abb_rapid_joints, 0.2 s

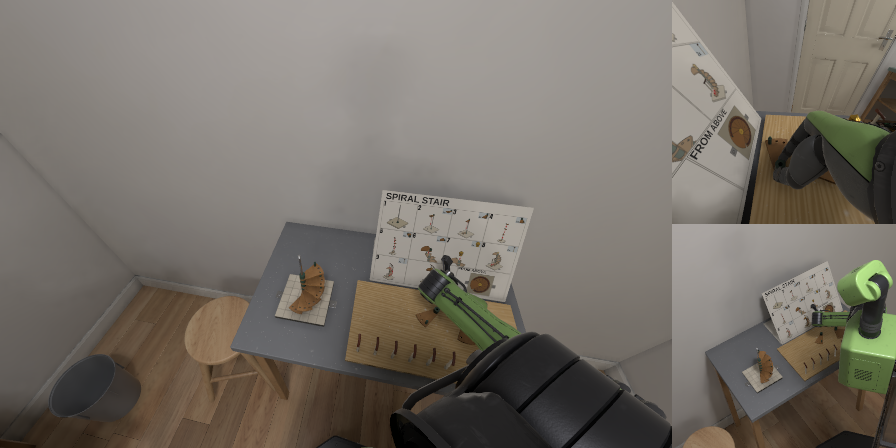R joints -12 39 84 -94 158, 276 -561 30, 25 -38 -89, -85 -53 -1, 3, tips 14 33 125, 16 58 126, 6 44 70, -10 41 62. Torso joints 819. Base. Head -29 46. Camera 121 -38 775, 61 -33 -72, -48 -88 0
MoveAbsJ [-11.7,39.2,84.4,-93.5,158.0], vmax, fine, tool0;
g_MoveTo 3.1;
Set_thumb [14.5,33.0,124.7];
Set_index [15.8,57.8,126.0];
Set_middle [6.3,44.2,70.0];
Set_ring [-9.9,40.5,61.6];
Set_torso [818.8];
Set_base [0.0,0.0,0.0];
Set_head [-28.6,45.9];

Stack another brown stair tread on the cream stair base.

MoveAbsJ [-11.7,39.1,84.1,-93.3,158.0], vmax, fine, tool0;
g_MoveTo 0.0;
Set_thumb [16.1,46.1,120.8];
Set_index [17.6,47.2,122.4];
Set_middle [6.3,44.2,67.6];
Set_ring [-9.9,40.5,59.2];
